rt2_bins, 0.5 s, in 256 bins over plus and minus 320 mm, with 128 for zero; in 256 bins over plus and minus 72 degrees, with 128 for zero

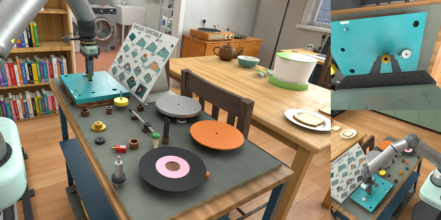R 449 443 892, 0 0 -100, 0 100 0, 27. Base. Camera 155 -609 1249, 51 74 -44, 85 -53 8

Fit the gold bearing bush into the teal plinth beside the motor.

0 128 128 118 128 128 128 255 128 128 128
